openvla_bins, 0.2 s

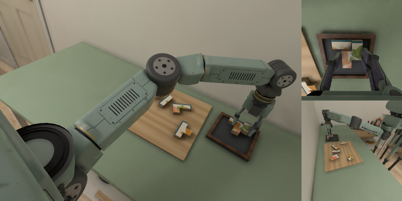R 367 99 723, -9 73 68, 79 46 -39, 55. Base. Camera 581, 9 -73 -68

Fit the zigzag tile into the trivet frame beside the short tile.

128 131 131 128 128 128 106 128 128 128
